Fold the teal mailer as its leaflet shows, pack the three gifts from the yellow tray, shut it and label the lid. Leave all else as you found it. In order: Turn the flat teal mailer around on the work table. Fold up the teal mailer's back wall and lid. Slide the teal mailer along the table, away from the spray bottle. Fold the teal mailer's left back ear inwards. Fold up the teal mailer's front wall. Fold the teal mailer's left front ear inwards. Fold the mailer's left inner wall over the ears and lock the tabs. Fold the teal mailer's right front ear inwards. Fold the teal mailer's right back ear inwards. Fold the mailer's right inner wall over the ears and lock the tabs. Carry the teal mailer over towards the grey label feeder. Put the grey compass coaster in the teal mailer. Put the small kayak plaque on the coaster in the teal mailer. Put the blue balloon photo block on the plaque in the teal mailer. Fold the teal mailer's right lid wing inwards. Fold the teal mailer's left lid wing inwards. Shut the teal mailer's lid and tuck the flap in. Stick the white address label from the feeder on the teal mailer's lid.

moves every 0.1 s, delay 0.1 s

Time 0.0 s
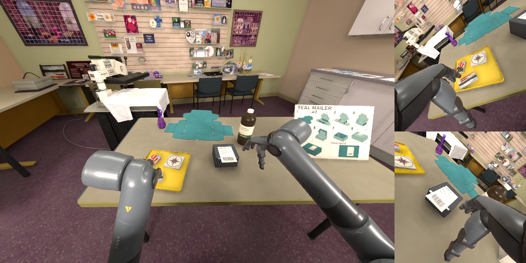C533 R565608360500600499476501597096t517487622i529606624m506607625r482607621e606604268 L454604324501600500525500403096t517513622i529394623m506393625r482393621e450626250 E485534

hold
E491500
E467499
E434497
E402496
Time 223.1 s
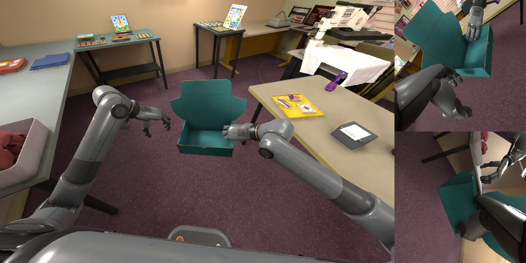C548 R542622349505577563400500509004t516539622i525558624m506559624r486560621e615593249 L459610346500600500417500445064t517493623i527413625m506413625r484413621e403609268 E506549

R501500499 B509499479
L502501502 B513499471
Rt503522491 B517499467
R501500500 L501500500 B521499463
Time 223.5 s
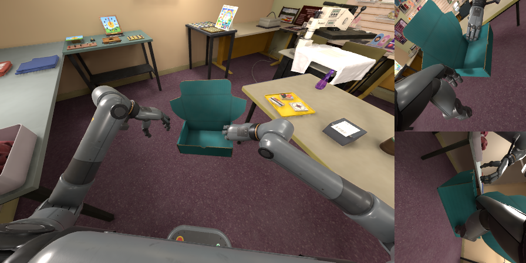C548 R542622350505577563400500509004t516539622i525558624m506559624r486560621e615593249 L459610346500600500417500445064t517493623i527413625m506413625r484413621e404609269 E506549

B524498458
B527498451
L501500501 B529498447
R501500500 B532498442
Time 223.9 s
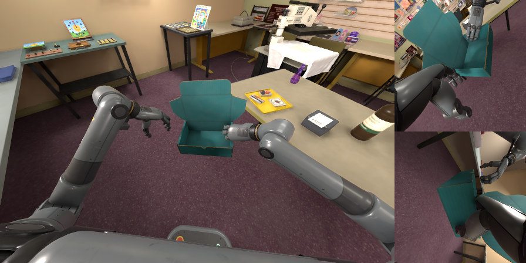C548 R542622350505577563400500509004t515538623i525558624m506559624r486560621e616593249 L459610346500600500417500445064t517493623i527413625m506413625r484413621e404609269 E506549

B534498437
L501500500 B536497432
B538497428
B539497426
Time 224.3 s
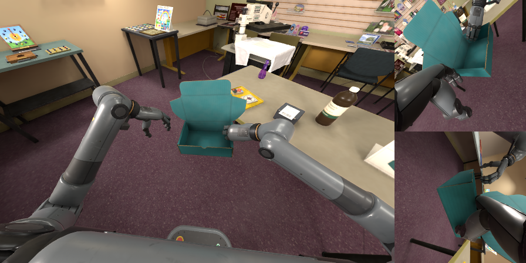C548 R542622349505577563400500509004t515538623i525558624m506559624r486560621e616593249 L459610346500600500417500445064t517493623i527413625m506413625r484413621e404609269 E506549

B540497425
B540497423
B540497423
B540497423
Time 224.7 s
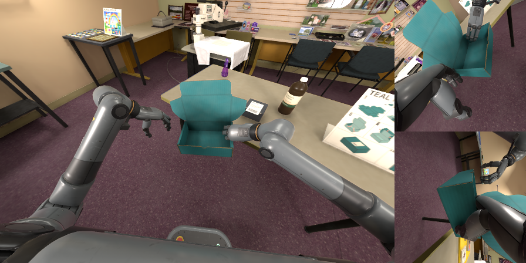C548 R542622349505577563400500509004t515538623i525558624m506559624r486560621e616593249 L459610346500600500417500445064t517493623i527413625m506413625r484413621e404609269 E506549

B539497424
B538497426
R501499499 B537497429
B536497433
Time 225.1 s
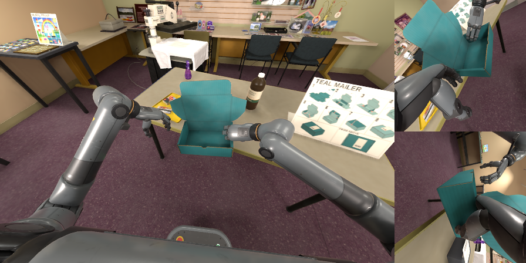C548 R542622349505577563400500509004t515538623i525558624m506559624r486560621e616593248 L459610346500600500417500445064t517493623i527413625m506413625r484413621e404609269 E506549

B534498437
B530498443
R499499499 B528498447
B525499454
